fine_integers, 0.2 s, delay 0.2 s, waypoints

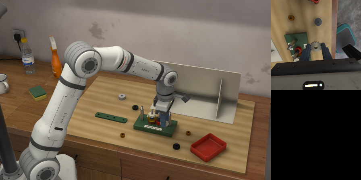R 555 195 128, 0 0 -100, -53 -85 0, 31. Base. Camera 230 -961 1077, 15 82 -55, 98 -19 -2
55483,19473,12807,-30149,8725,74,3118,0,0,0

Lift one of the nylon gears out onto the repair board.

55511,17609,5132,-30180,8638,44,2635,-1,2,-10
